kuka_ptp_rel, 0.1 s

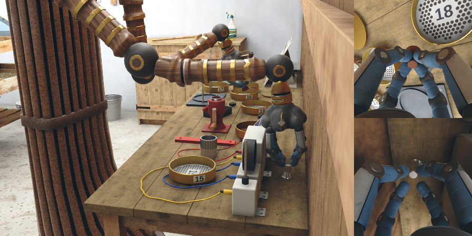R joints -15 40 -2 53 1 -85 -131, 822 -26 61, 13 3 -99, -84 53 -9, 28, tips 0 -24 179, 24 0 179, 0 23 179, -23 0 179. L joints 31 -1 22 118 1 -90 74, 416 674 127, 27 34 -90, 60 -79 -12, 11, tips 0 15 178, 15 0 179, 0 -15 179, -15 0 178. Torso joints 508. Camera 1098 -1181 555, -48 83 -29, 87 49 -4

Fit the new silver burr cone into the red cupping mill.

R: PTP_REL {A1 0.02, A2 0.60, A3 0.03, A4 -1.74, A5 0.17, A6 0.73, A7 -0.11}
L: GRIP(0.6)
